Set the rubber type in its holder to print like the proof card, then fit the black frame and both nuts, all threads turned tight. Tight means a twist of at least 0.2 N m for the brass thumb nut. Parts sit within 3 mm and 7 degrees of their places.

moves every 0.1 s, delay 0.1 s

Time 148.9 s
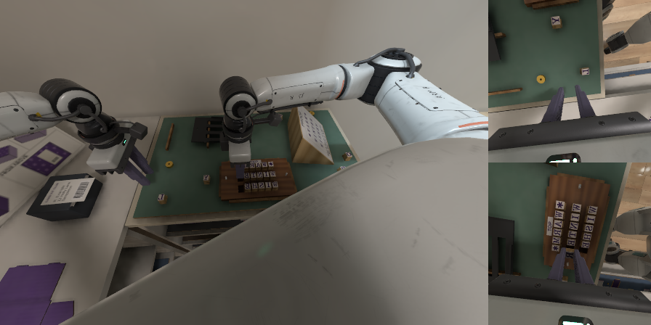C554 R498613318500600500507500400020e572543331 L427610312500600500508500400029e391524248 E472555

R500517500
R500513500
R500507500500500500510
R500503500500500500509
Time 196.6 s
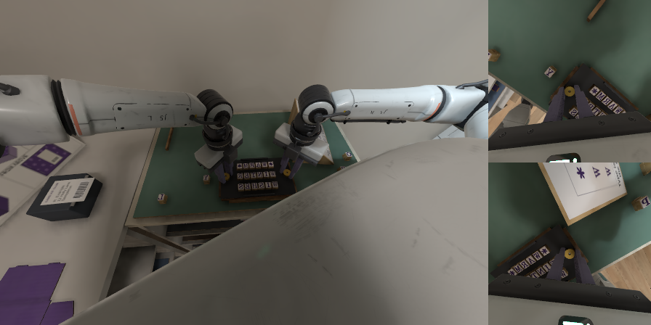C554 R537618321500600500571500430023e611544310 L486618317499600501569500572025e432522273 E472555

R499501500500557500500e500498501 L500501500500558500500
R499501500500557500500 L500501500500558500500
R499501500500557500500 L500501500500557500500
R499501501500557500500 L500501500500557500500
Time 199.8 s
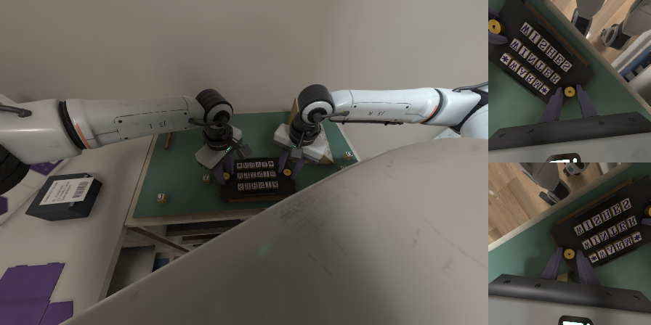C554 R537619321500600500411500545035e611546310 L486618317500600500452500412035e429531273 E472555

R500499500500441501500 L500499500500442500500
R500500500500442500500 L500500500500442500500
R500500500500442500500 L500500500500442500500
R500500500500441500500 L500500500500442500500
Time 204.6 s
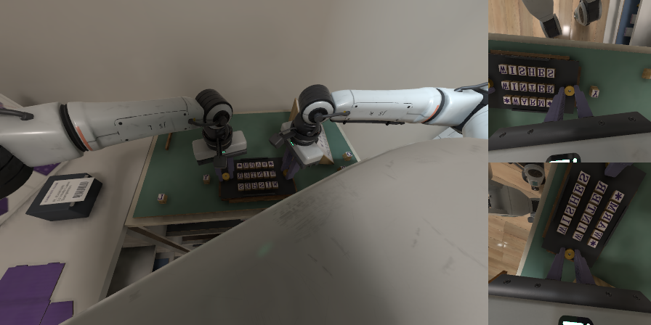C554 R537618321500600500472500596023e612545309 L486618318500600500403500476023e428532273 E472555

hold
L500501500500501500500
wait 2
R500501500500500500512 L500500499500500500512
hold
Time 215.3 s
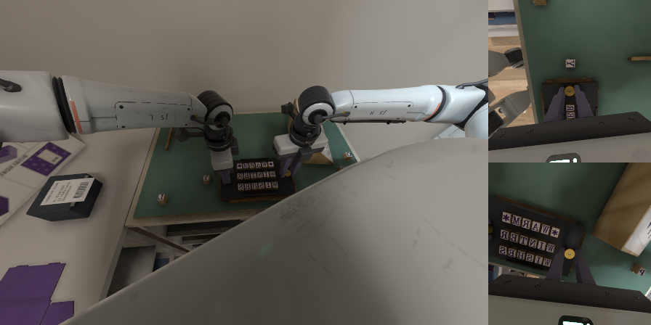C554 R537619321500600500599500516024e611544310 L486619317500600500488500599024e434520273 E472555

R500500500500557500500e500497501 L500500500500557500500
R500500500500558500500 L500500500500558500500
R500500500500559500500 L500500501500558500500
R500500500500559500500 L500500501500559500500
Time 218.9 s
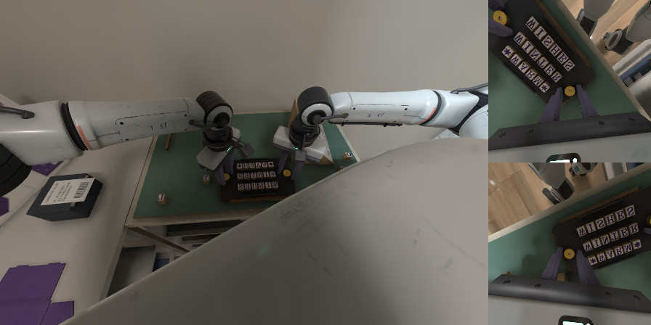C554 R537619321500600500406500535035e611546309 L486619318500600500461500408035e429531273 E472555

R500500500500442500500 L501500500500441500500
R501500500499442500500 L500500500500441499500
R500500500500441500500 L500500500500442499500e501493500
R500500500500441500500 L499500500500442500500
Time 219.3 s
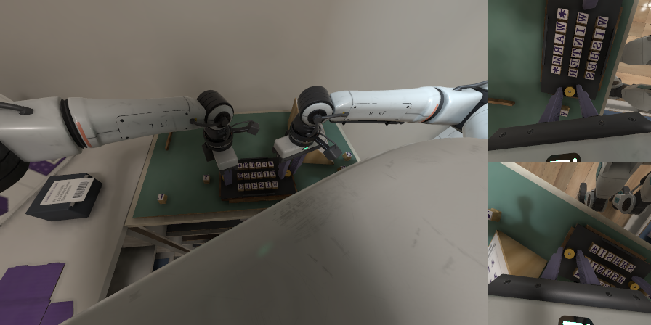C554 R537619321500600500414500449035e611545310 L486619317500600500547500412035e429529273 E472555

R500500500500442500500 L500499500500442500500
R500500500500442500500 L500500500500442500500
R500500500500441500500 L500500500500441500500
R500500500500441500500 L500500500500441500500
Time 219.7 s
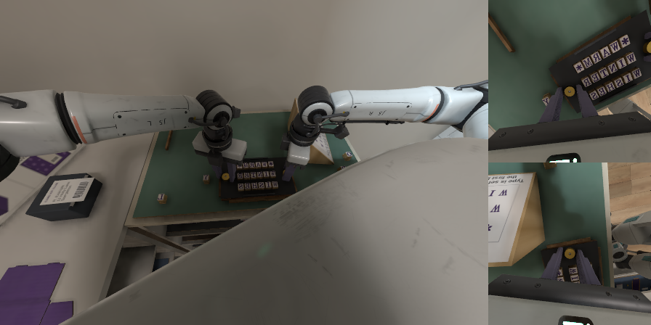C554 R537619321500600500485500401035e611545310 L486619317500600500598500481035e430527273 E472555

R500500500500442500500e499496501 L500500500500442500500
R500500500500442500500 L500500500500442500500
R500500500500442500500 L500500500500441500500
R500500500500442500500 L500500500500441500500
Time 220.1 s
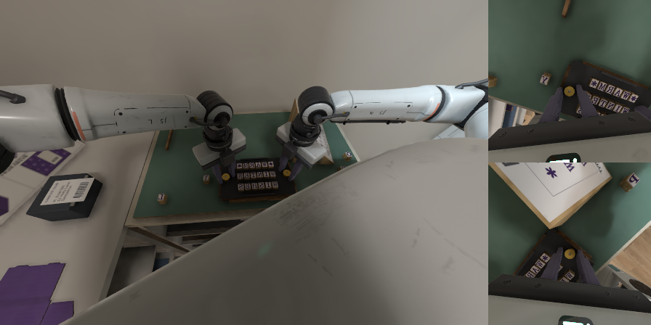C554 R537619321500600500568500426035e611544310 L486619317500600500577500564035e431524273 E472555

R500500500500441500500 L500500500500442500500
R500499500500443500500 L500500500500444500500
R500500500500454499500 L500500500500454500500
R500500500500467499465 L500499500500467500465
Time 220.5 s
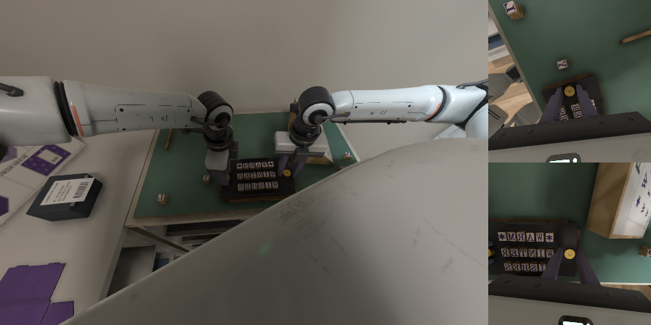C554 R537619321500600500600500505035e612544310 L486619317500600500499500600035e433521273 E472555

R500500500500482500500 L500500499500482500500
hold
hold
hold
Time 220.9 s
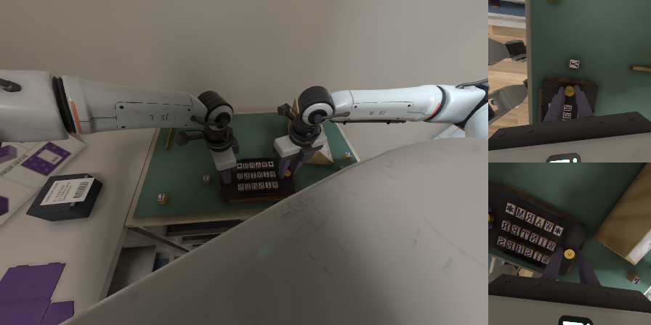C554 R537619321500600500593500536028e611544310 L486619317499600501468499595024e434520273 E472555

hold
R500500500500502500500 L500500500500502500500
R500500500500512500500 L500500500500513500500
R500500500500526500500 L500500500500526500500
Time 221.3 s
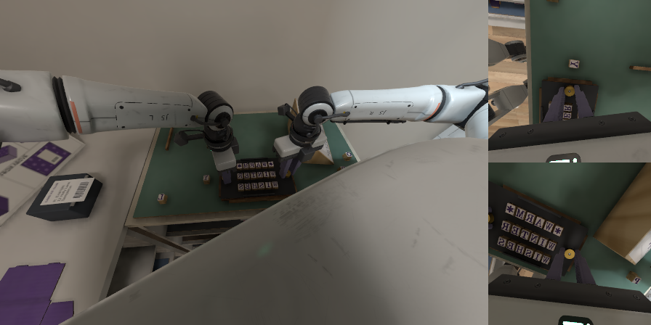C554 R537619321500600500594500535024e611544310 L486619317499600501470499595024e434520273 E472555

R500500500500541500500 L500500500500540500500
R500500500500552500500e499498501 L500500500500552500500
R500500500500557500500 L500500500500557500500
R500500500500558500500 L500500500500558500500
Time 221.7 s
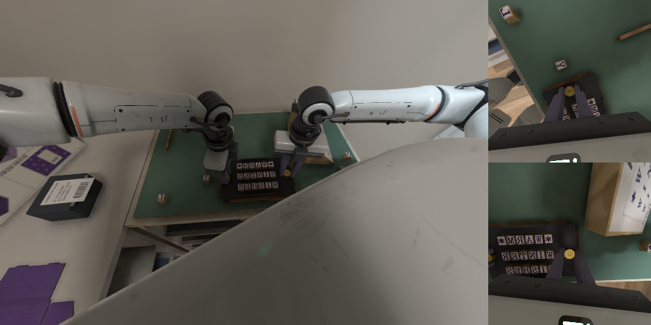C554 R537619321500600500597500478024e611544310 L486619317500600501527499596024e432522273 E472555

R499500500500559500500 L500500500500559500500
R499500500500559500500 L500500500500559500500
R499500500500558500500 L500500500500558500500
R500500500500558501500 L500500500500558500500
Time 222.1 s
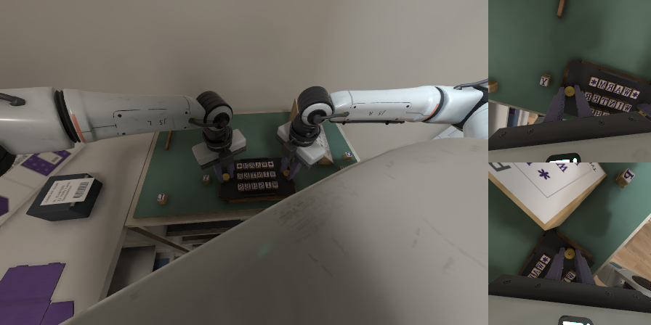C554 R537619321500600500544500410024e611544310 L486619317500600501592500540024e430526273 E472555

R500500501500559500500 L500500500500559500500e499503500
R500500500500559500500 L500500500500559500500
R500500500500558500500e500498500 L500500500500558500500
R500500500500558500500 L500500500500558500500
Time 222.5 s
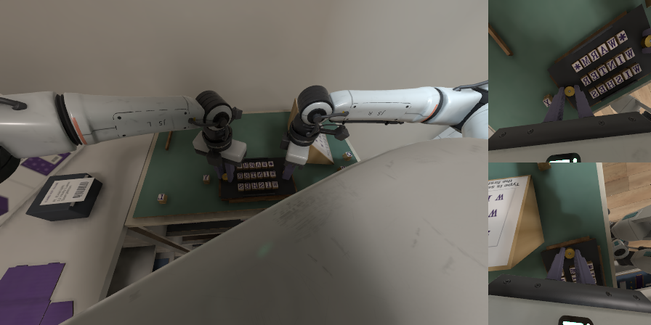C554 R537619321500600500458500409023e611545310 L486619317500600500589500454024e429528273 E472555

R500500500500559500500 L500500500500559500500
R500500500500559500500 L500500500500559500500
R500501500500558500500 L500500500501558500500
R500501500500558500500 L500501500501558500500
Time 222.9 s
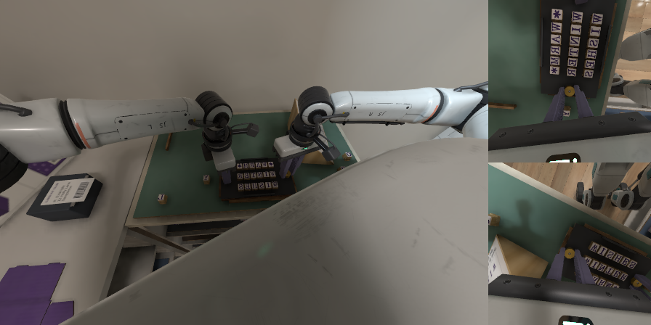C554 R537619321500600500403500475023e612545309 L486619317500600500520500402024e429530273 E472555

R500501500500559500500 L500501500500559501500
R500501500500559499500 L500501500500559501500
R499501500500558500500e499501501 L500501500500558500500
R499501500500556500500 L500501500500556500500
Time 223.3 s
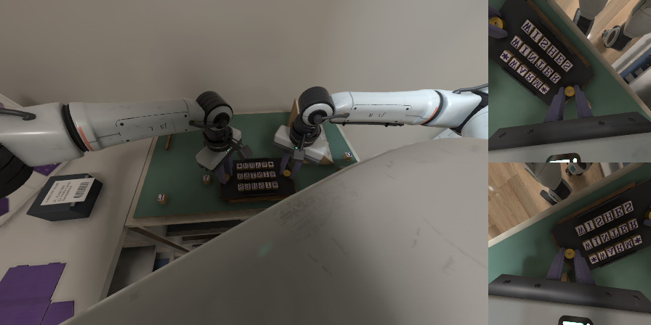C554 R537619321500600500420500560023e611546309 L486619317500600500437500423023e428532273 E472555

R499501500500546500500 L500501501500546500500
R499501500500533500500 L500501501500534500500
R499501500500518500500 L500501501500518500500
hold
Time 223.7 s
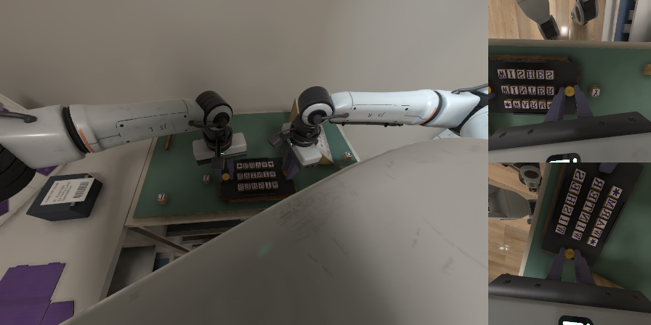C554 R537619321500600500476500597023e611547309 L486619317500600500402500481023e428533273 E472555

hold
R499501500500500500512 L500501501500500500512
hold
hold
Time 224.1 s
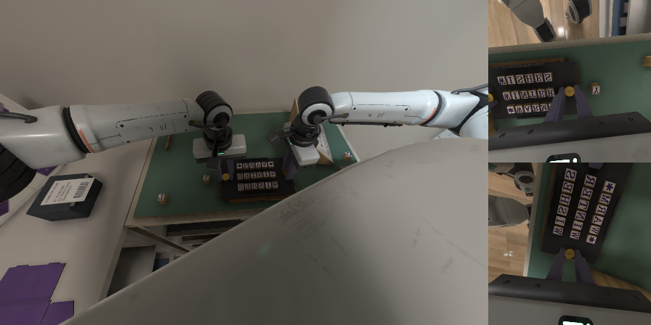C554 R537619321500600500482500598023e611547309 L486619317500600500401500486023e428533273 E472555

L500500500
R500500500500498500500 L500499499500497500500
R500499500500489500500 L500499500500487500500
R500500500500478500500 L500500500500475500500
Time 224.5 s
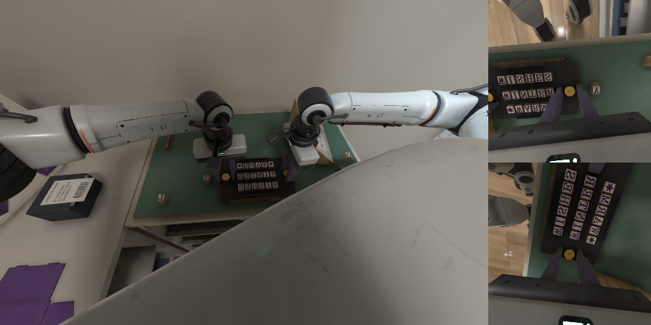C554 R537620321500600500481500598035e611547309 L486619317500600500401500485035e428533273 E472555

R500500500500465500500 L500500500500460500500e501495500
R500500500500455500500 L500500500500448500500
R500500500500452500500 L500500500500443500500
R500500500500451500500e501494501 L500501500500442500500
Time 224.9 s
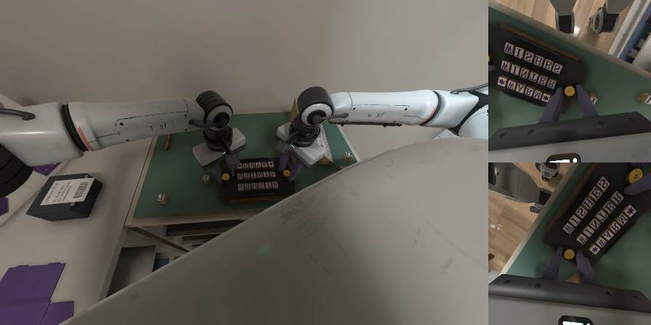C554 R537619321500600500436500577035e611547309 L486619317500600500425500434035e429532273 E472555

R500500500500450500500 L500500500500442500500
R500499501500450500500 L500500500500442500500
R501500500500450500500 L501500500500442500500
R500500500500451500500 L501499500500442500500
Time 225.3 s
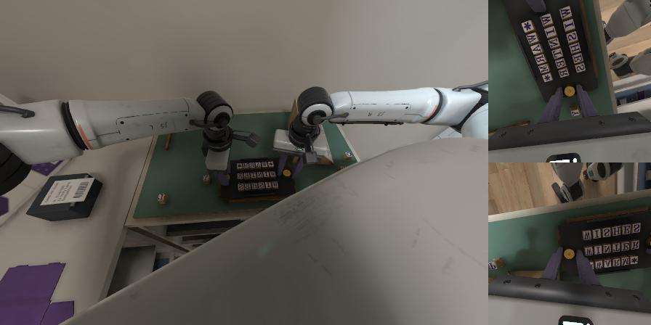C554 R537619321500600500401500513035e611545310 L486619317500600500504500400035e429531273 E472555

R500500500500451500500 L500499500500442500500
R500500500500452500500 L499500500501444500500e501493500
R500500500500461500500 L500501500501454500500
R500500500500472500465 L501500500500467499465
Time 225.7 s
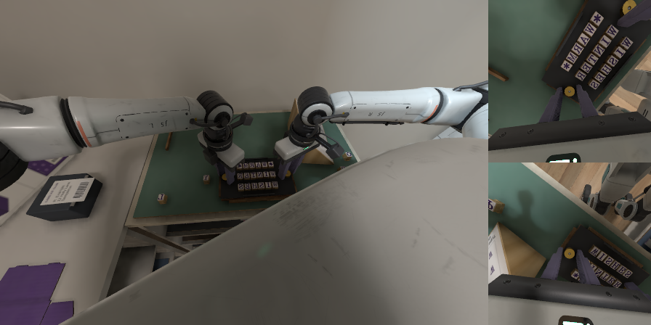C554 R537619321500600500418500442035e611545310 L486619317499600500579501438035e430529273 E472555

R500500500500485500500 L500500500500482499500
R500500500500495500500
hold
hold
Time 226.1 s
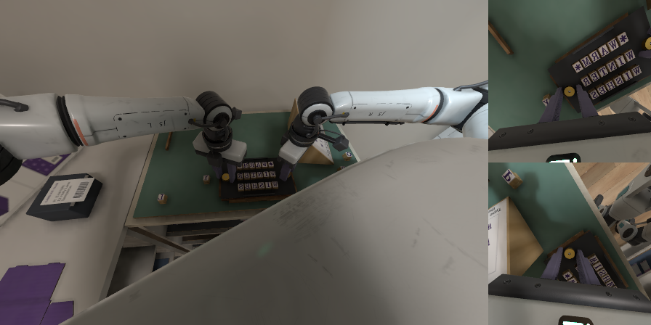C554 R537619321500600500437500423035e611545310 L486619317500600500594500466035e430528273 E472555

hold
hold
hold
hold
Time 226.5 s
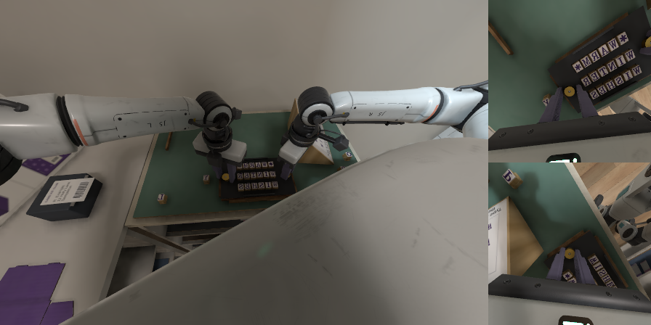C554 R537619321500600500437500423023e611545310 L486619317500600501594500466030e430528273 E472555

hold
R500500500500501500500 L500500500500502500500
R500500500500509500500 L500500500500511500500
R500500500500519500500 L500500500500522500500
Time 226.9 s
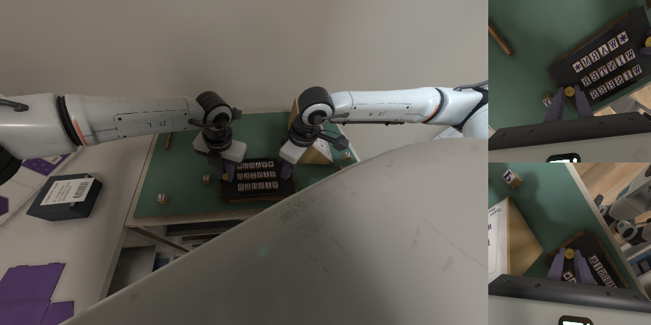C554 R537619321500600500436500423023e611545310 L486619317500600501594500465025e430528273 E472555

R500500500500529500500 L500500500500535501500
R500500500500538500500 L500500500500545501500
R500500500500541500500 L500500500500549500500
R500500500500542500500 L500500500500550500500
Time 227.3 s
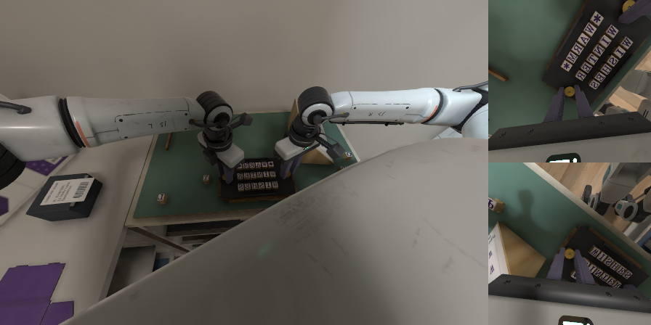C554 R537619321500600500410500456023e611545310 L486619317500600500565500424025e429529273 E472555

R500500500500542500500 L500500500500550500500
R500500500500542500500 L500500500500550500500
R500500500500542500500e500497501 L500500500500551500500
R500500500500542500500 L500500500500551500500
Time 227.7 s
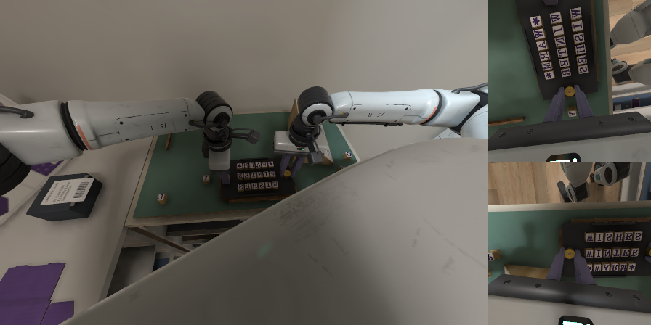C554 R537619321500600500402500518023e611546309 L486619317500600500495500400025e429531273 E472555

R500500500500542500500 L500500500500550500500
R499500500500541500500 L500500501500549500500e499499499
R499500500500535500500 L500500501500540500500
R500500501500526500500 L500500501501529500500
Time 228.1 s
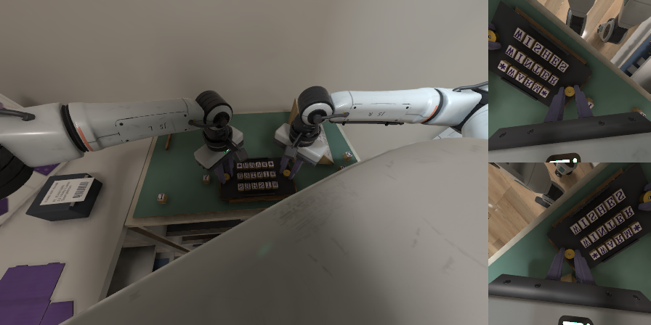C554 R537619321500600500430500571025e611546310 L486619317500600500428500431023e428532273 E472555

R500500501500514500500 L501500500501516500500
L501500500500506500500
hold
hold
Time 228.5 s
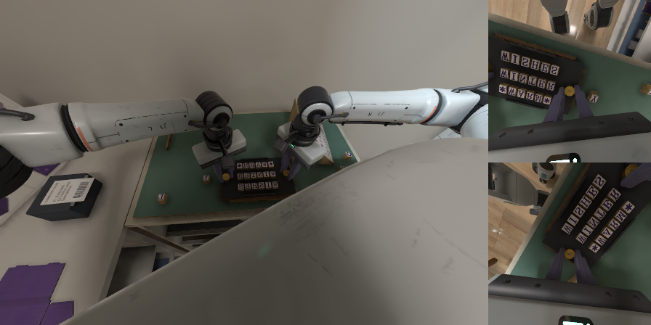C554 R537619321500600500449500586025e611546310 L486619317500600500412500452024e428532273 E472555

hold
R500500501500507500500 L501500500500507500500
R500500501500513500500 L501500500500513500500
R500500500500515501500 L500500500500516500500
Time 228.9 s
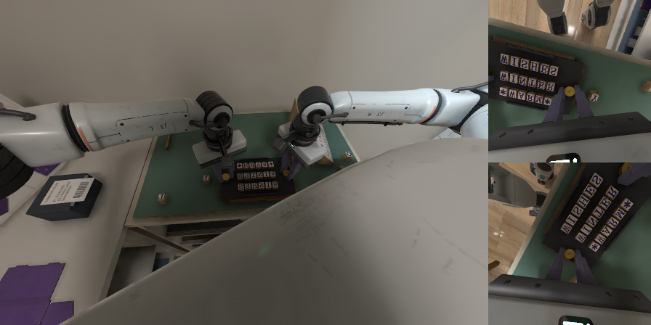C554 R537619321500600500455501589025e611546310 L486619317500600500409500458025e429532273 E472555

R499500500501514501500 L500500501500515500500
R500500500501509500500 L500500501500509500500
hold
hold
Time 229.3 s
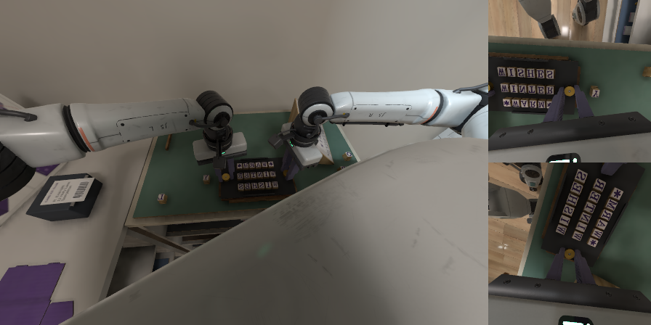C554 R537619321500600500470500595024e612546309 L486619317500600500404500473025e429532273 E472555

hold
hold
R500500500500500500511 L500500500500501500510
hold
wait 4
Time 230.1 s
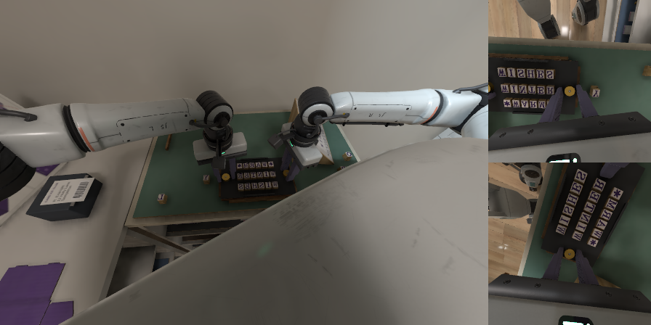C554 R537619321500600500470500595035e612546309 L486619317500600500403500474035e429532273 E472555

R500498500 L500498500
R500493500 L500493500
R500483500 L500483500
R500472500 L500472500
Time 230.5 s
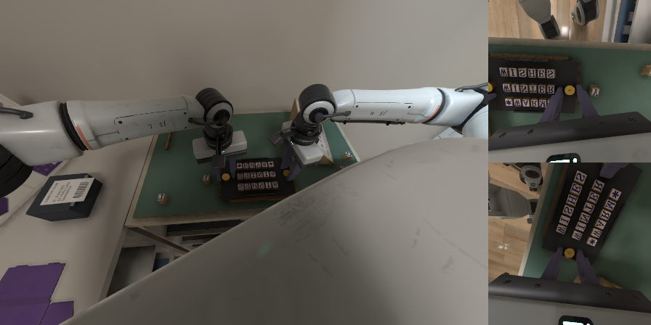C554 R537617321500600500470500595035e612546309 L486617317500600500403500474035e428532273 E472555

R503465500499498500500 L497465499
R509463500499495500500 L492463498
R520468499500488500500 L481468496
R534478499500480499500 L466477494500500500500
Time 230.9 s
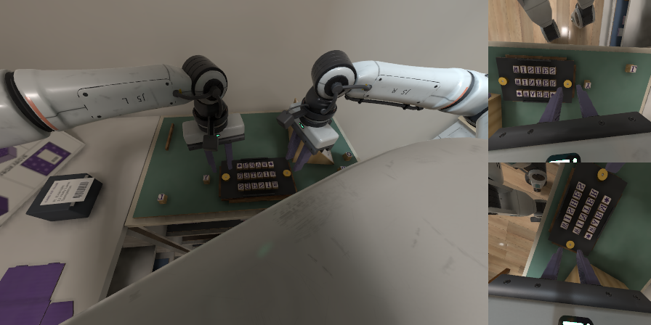C554 R540602321499600500464500593035e613541308 L483602317500600500403500474035e426524272 E472555

R542487499500475499500 L458487492
R543495498500474500500 L457495492
R535500498500479500500 L466499494
R521500500500488500500 L480501496
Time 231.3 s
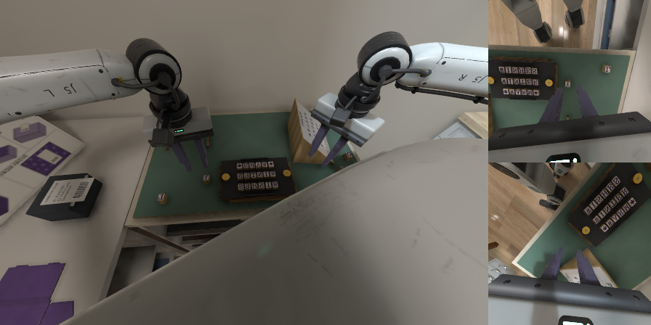C554 R558597320500600500434499575035e626529292 L466597314500600501403500474035e412520265 E472555

R510500501499494500500 L491501499
L497501500
R501501500500500499500
hold
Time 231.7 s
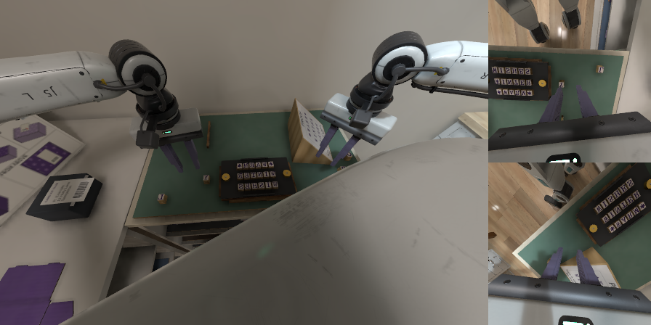C554 R562597320499600500428500569035e628525285 L462597313500600500403500474035e407520262 E472555

L500500500
hold
hold
hold
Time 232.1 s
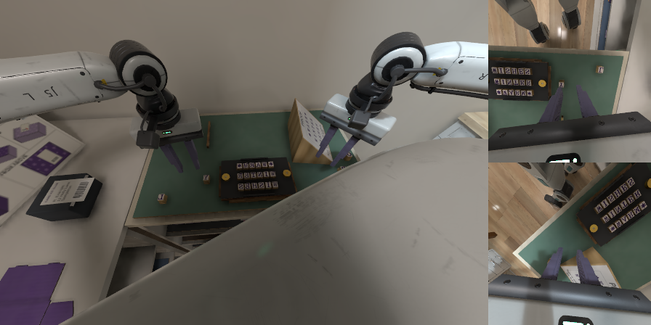C554 R562597320500600500428500569035e628525285 L462597313500600500403500474035e408520262 E472555

hold
hold
hold
hold
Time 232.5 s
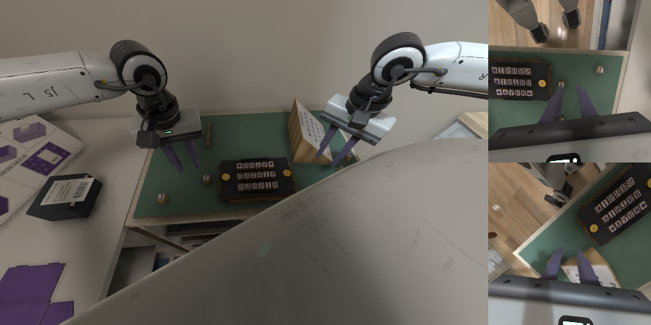C554 R562597320500600500428500569035e628525285 L462597313500600500403500474035e408520262 E472555

done
